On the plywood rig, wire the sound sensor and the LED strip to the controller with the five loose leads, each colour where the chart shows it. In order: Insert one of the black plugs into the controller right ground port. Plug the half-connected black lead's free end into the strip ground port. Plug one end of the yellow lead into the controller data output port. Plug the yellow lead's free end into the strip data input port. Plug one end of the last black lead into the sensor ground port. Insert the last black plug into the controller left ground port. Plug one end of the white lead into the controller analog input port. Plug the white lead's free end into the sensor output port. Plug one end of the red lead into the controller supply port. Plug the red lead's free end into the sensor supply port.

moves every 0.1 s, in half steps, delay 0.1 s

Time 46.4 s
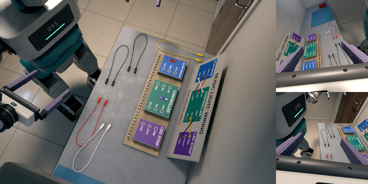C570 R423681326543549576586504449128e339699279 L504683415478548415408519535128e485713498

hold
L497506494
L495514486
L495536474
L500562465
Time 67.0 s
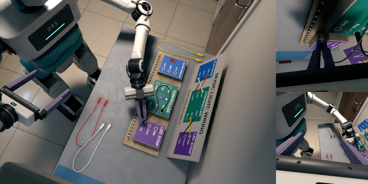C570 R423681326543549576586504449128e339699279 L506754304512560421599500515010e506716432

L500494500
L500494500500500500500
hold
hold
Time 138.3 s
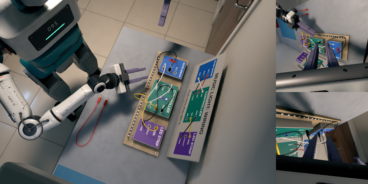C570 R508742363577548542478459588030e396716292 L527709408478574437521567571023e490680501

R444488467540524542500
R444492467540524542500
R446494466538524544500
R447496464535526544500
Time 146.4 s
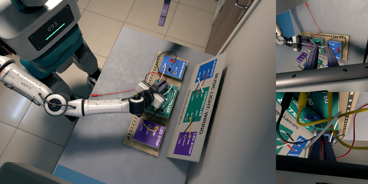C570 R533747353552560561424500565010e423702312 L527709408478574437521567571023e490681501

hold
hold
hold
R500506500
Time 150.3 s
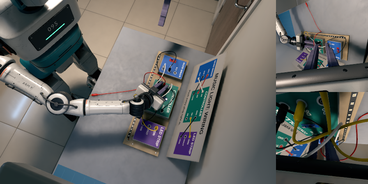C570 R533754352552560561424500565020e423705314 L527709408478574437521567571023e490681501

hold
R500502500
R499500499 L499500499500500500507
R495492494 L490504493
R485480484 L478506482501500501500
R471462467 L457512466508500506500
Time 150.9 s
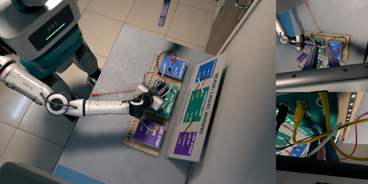C570 R533753352552560561424500565020e423705313 L526710407478574437521567571030e490680501

R456448453 L439520450512498510500
R441438440497500500500 L425526438517498515500
R430434431496502498500 L416528431522498518500
R423438427494502500500 L413530428523496519500
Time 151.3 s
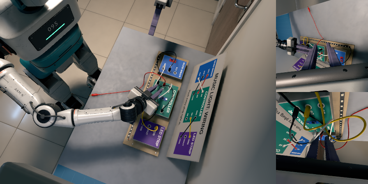C570 R523742342553561559425501566020e413701299 L513714397473578443515562577030e495688496

R420444427493502501500 L412530429522496518500
R417448427490502501500 L411532432522498518500
R416452425490502501500 L413534431522498518500
R413458422492500500500 L413536428521496516500
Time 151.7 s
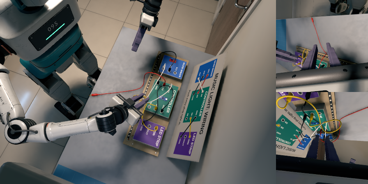C570 R506730326555564554427506568020e394694284 L493721382464583457506548587030e506700476

R413462422492500500500 L414538430522496515500
R410464422492502500500 L416542431524496516500
R410470422490502501500 L417544432524496516500
R409474421490502501500 L420548435524496516500
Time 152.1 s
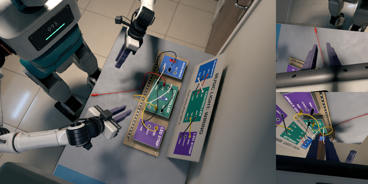C570 R486721309556567548428511569020e374689276 L474729366455584471499532595030e510707452

R409478421492502500500 L421554437524496516500
R409482421492502500500 L425562441526494516500
R408486422490502501500 L432568446528494515500
R408490422490504501500 L448572456519496512500
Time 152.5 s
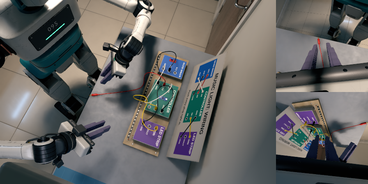C570 R465716292557571542430516569020e355687275 L456741352445582487493511599030e506714430

R410494422489504500500 L463570469511498506500
R419496428490502501500 L479554484
R431498438493502501500 L493536493
R452500458 L500518497
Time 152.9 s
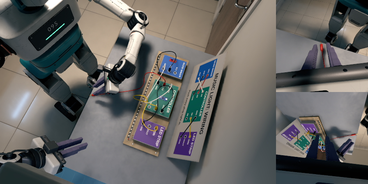C570 R445714275558574534432522570020e338685278 L447756345440580496492499600030e500720420

R470500474
R486500488499500501500
hold
hold
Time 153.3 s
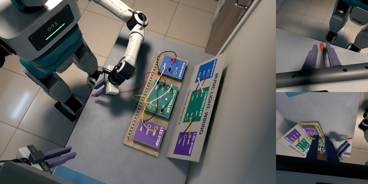C570 R438714269559574532432523570020e333684279 L447758345441580495492500600030e500721421

hold
L497508500
L492518500
L490522498500502503500
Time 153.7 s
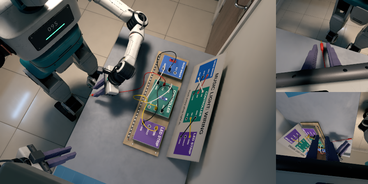C570 R438714269558575532432523570020e333684279 L447760345441580495491500600030e500721421

L493522498
L493522498
L496520498
L499520499
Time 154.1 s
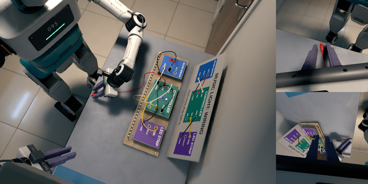C570 R438714269558575532432523570020e334684279 L445764344439579496492500600030e498723421

L499518499
hold
L500504500
L500504500500500500470
hold
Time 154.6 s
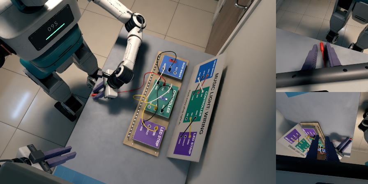C570 R438714269558575532432523570020e334684279 L445767344440579495492500600030e498724421

hold
L499504501501500499500
hold
hold
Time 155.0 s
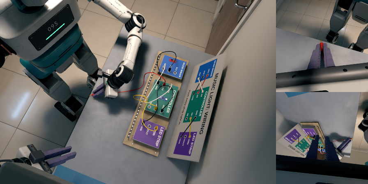C570 R438714269558575532432523570020e334684279 L445767344440580495492500600010e498724421

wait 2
L500490500
L504474502501498499500
L514454506507486499500
R500500500 L526444514513472499500
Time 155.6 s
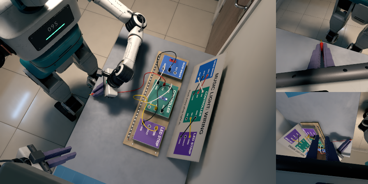C570 R438714269558575532432523570020e333684279 L445763345440580495490499600010e498723421

L531448518518460499500
L529456519524450499500
L529462519525444501500
L531464521524442502500
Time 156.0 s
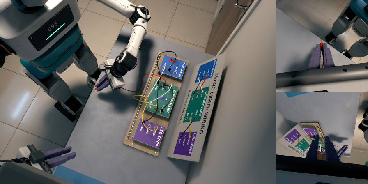C570 R438714269558575532432523570020e334684279 L452752348444582488458485589010e503718426

L532466519525442504500
L533466518524442505500
L536468518522442506500
L538468520521442508500
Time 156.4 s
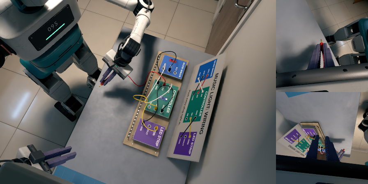C570 R438714269558575532432523570020e334684279 L459744353450584479425470558010e507714435

L539468518520442509500
L542470515518442510500
L542472515518444513500
L543472514518444513500
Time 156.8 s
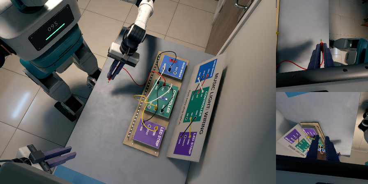C570 R438714269558575532432523570020e334684279 L469737356455584469411458515010e510709445

L545474513517442515500
L546474511515442516500
L549476511514444517500
L551476510514444517500
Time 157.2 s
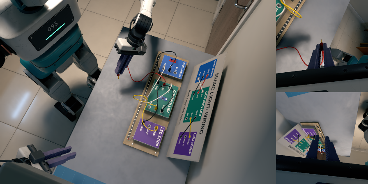C570 R438714269558575532432523570020e333684279 L479731359461583461420448471010e511705454

L552478509514442520500
L552480509512442522500
L553482510509444522500
L556484507508444523500
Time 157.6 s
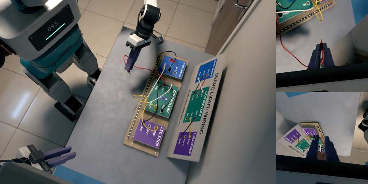C570 R438714269558575532432523570020e333684279 L490727361467582453449442436010e510702461

L558486506508446526500
L558486506506446527500
L558488506506446527500
L558490506505446528500
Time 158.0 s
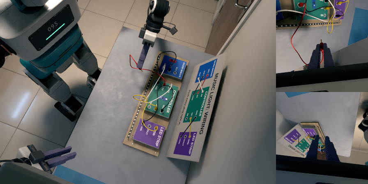C570 R438714269558575532432523570020e333684279 L503723362472578444492440420010e509699468

L558492506503446530500
L558494506503446533500
L559498507502448534500
L559500507502450534500
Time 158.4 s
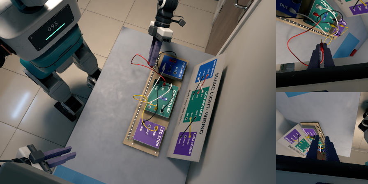C570 R438714269558575532432523570020e333684279 L516722364479574436539447425010e508698473

L558502506500450535500
L556506507499450537500
L556510510497450538500
L553510510497452538500
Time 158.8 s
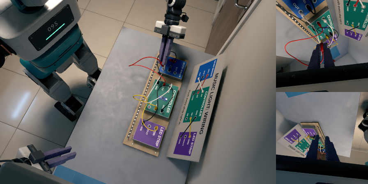C570 R438714269558575532432523570020e333684279 L529723365484569429577464448010e506698476

L552516509496454539500
L553524510496456539500
L557544517495462535500
L557562520495470527500
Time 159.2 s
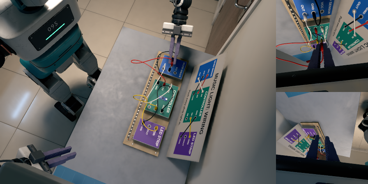C570 R438714269558575532432523570020e333684279 L541727367490563423597490479010e505699479

L542578518498484516500
L522582512
L507564507
L498540504
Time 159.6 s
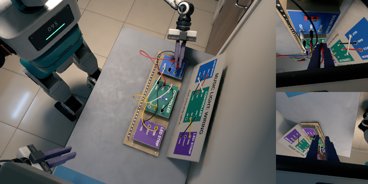C570 R438714269558575532432523570020e333684279 L549744371491561421599500489010e503704479

L499518501
L497506500500500500500
hold
hold
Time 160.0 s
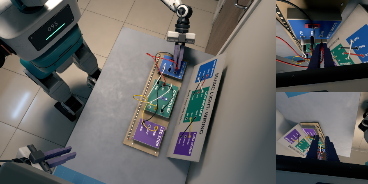C570 R438714269558575532432523570020e333684279 L549747371492561421599500489010e503705479

hold
hold
hold
hold
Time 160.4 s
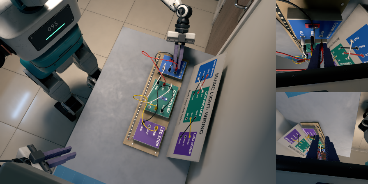C570 R438714269558575532432523570020e334684279 L549747371492561421599500489010e503705479

hold
hold
hold
hold
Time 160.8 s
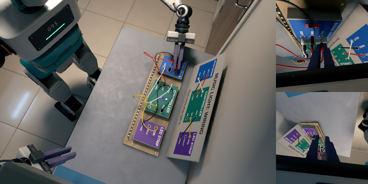C570 R438714269558575532432523570020e334684279 L549747371492561421599500489010e503705479

hold
hold
hold
hold
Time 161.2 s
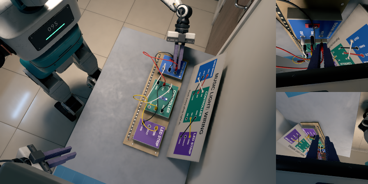C570 R438714269558575532432523570020e334684279 L549747371492561421599500489010e503705479

hold
hold
hold
hold
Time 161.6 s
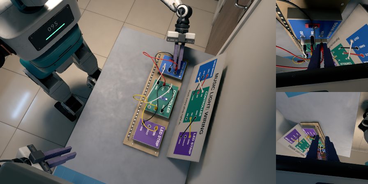C570 R438714269558575532432523570020e334684279 L549747371492561421599500489010e503705479

hold
L501508499
L503514497
L500518497
L500518500
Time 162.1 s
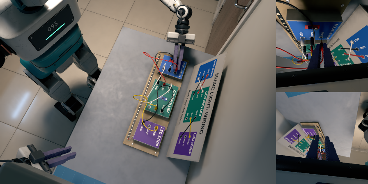C570 R438714269558575532432523570020e334684279 L549749371491561421599500489010e503706478

L500516500
L499514501
L499510501503500500500
hold
